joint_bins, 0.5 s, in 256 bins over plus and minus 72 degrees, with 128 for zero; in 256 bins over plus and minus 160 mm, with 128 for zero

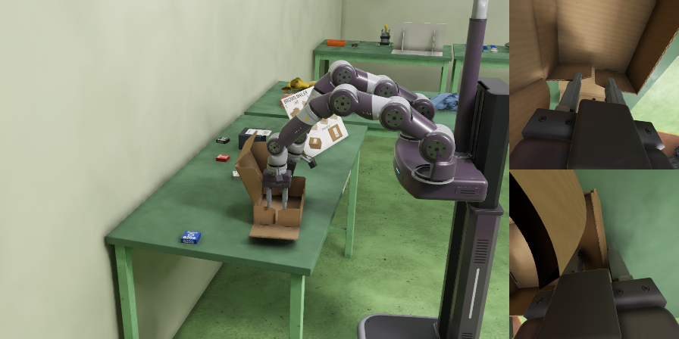R joints -8 61 -4 97 1 13 11, 552 -119 49, 24 4 -97, -5 -100 -5, 43. L joints -9 57 10 69 0 46 -83, 559 107 86, -1 0 -100, -100 4 1, 43. Torso joints 736. Base. Camera 440 1928 965, 10 -92 -38, -99 -11 0

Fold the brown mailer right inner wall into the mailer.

128 131 128 124 115 130 139 106 128 128 128 128 128 128 128 117 128 128 128 128
